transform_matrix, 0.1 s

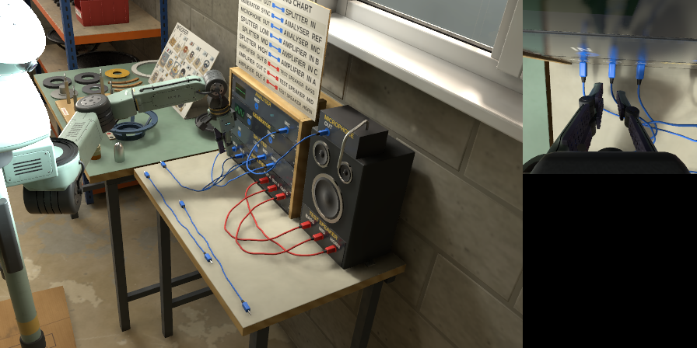R 818 244 90, 21 1 -98, 3 -100 0, 21. Base. Camera 69 -1115 954, 47 71 -52, 86 -51 7
matrix: 0.976 0.030 0.214 0.818 0.029 -1.000 0.010 0.244 0.214 -0.003 -0.977 0.090; gripper: 0.021
base: 0.000 0.000 0.000

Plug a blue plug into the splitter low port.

matrix: 0.965 0.163 0.205 0.796 0.160 -0.987 0.031 0.253 0.207 0.003 -0.978 0.097
